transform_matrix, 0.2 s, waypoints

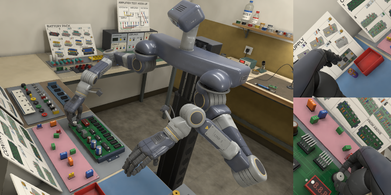R 438 -277 43, -1 3 -100, 97 26 0, 7, tips 15 32 124, 15 63 125, 7 45 62, -10 43 56, -22 42 51. L 440 235 192, 19 -4 -98, -96 20 -20, 96, tips 15 12 123, 21 -106 124, 4 -106 125, -13 -107 122, -28 -104 102. Base. Camera 832 599 741, -62 -62 -48, -75 64 14
right matrix: -0.261 0.965 -0.010 0.438 0.965 0.261 0.026 -0.277 0.028 -0.003 -1.000 0.043; gripper: 0.007; thumb: 0.015 0.032 0.124; index: 0.015 0.063 0.125; middle: 0.007 0.045 0.062; ring: -0.010 0.043 0.056; little: -0.022 0.042 0.051
left matrix: -0.202 -0.961 0.192 0.440 -0.979 0.198 -0.040 0.235 0.000 -0.196 -0.981 0.192; gripper: 0.096; thumb: 0.015 0.012 0.123; index: 0.021 -0.106 0.124; middle: 0.004 -0.106 0.125; ring: -0.013 -0.107 0.122; little: -0.028 -0.104 0.102
base: 0.000 0.000 0.000

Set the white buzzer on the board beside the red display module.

right matrix: -0.260 0.966 -0.011 0.437 0.965 0.260 0.025 -0.277 0.027 -0.004 -1.000 0.041; gripper: 0.010; thumb: 0.015 0.030 0.124; index: 0.015 0.066 0.125; middle: 0.007 0.045 0.063; little: -0.021 0.041 0.051
left matrix: -0.202 -0.961 0.192 0.440 -0.979 0.198 -0.040 0.235 0.000 -0.196 -0.981 0.191
